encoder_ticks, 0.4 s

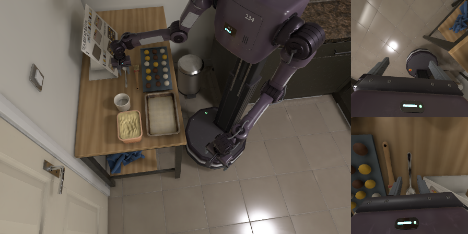R joints 10 18 41 59 -32 -77 -71, 401 -548 872, 0 0 -100, 85 -53 0, 40. L joints -5 -1 6 97 -18 -92 11, 423 239 926, 0 0 -100, 0 -100 0, 110. Torso joints 945. Base. Camera 824 370 2014, -34 -35 -87, -73 68 1
2165,2256,2520,2723,1686,1169,1243,40,1991,2038,2121,3149,1847,1004,2178,110,945,0,0,2048

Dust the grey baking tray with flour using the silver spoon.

2196,2301,2446,2551,1758,1300,1230,34,1991,2037,2121,3149,1847,1004,2177,110,945,0,0,2048
